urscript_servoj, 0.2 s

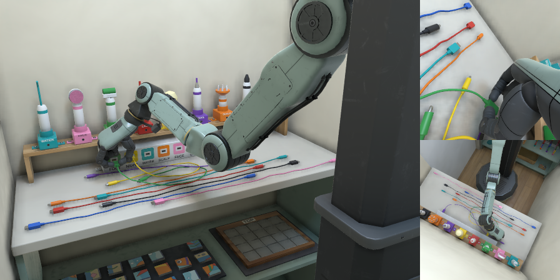R joints -20 35 75 30 -85 -74, 681 321 40, 27 -1 -96, -4 100 -2, 3, tips 23 41 129, 24 72 130, 8 54 76, -13 52 67. Torso joints 664. Base. Camera -456 454 533, 87 -36 -35, -38 -92 -2
servoj([-0.3434, 0.6079, 1.3168, 0.5181, -1.4823, -1.2889])
rq_move(248)
set_thumb([0.023, 0.041, 0.129])
set_index([0.024, 0.072, 0.130])
set_middle([0.008, 0.054, 0.076])
set_ring([-0.013, 0.052, 0.067])
set_torso([0.664])
set_base([0.000, 0.000, 0.0000])

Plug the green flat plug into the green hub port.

servoj([-0.3415, 0.6095, 1.3127, 0.5189, -1.4749, -1.2960])
rq_move(255)
set_thumb([0.026, 0.063, 0.116])
set_index([0.029, 0.051, 0.117])
set_ring([-0.013, 0.051, 0.067])
